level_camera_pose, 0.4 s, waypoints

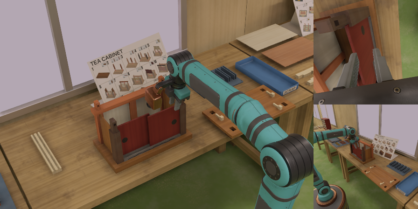R 19 1008 1358, -12 97 23, 52 26 -82, 26. Base. Camera 2042, -3 59 80, 100 5 0
R505752590488597523552526418026 B500500500

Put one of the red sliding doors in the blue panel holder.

R494753594500600501553501415026
